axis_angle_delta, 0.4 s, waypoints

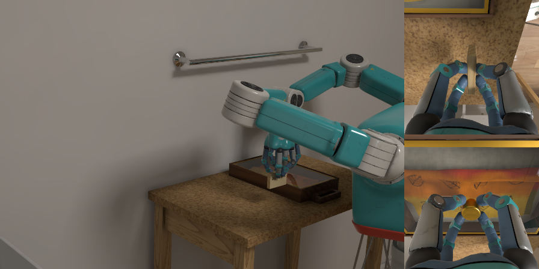R 453 -68 61, 1 2 -100, -51 86 1, 28, tips 0 -20 123, 19 0 123, 0 21 123, -22 0 123. L 377 121 102, -1 0 -100, -86 -51 1, 13, tips 0 13 122, 13 0 123, 0 -14 123, -14 0 123. Base. Camera -392 1640 672, 54 -80 -27, -82 -57 3

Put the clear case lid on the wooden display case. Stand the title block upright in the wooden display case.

right position: -0.6 -1.5 3.4; gripper: 5.8; thumb: 0.0 -1.5 0.0; index: 1.7 0.0 0.0; middle: 0.0 1.5 0.0; ring: -1.4 0.0 0.0
left position: -3.8 -6.1 0.3; rotation: 0.09 0.16 0.98 0.5; gripper: 0.0; thumb: 0.0 -2.5 -1.8; index: -3.7 0.1 -3.2; middle: 0.0 3.5 -3.2; ring: 3.6 0.1 -3.2
base: 0.0 0.0 0.0
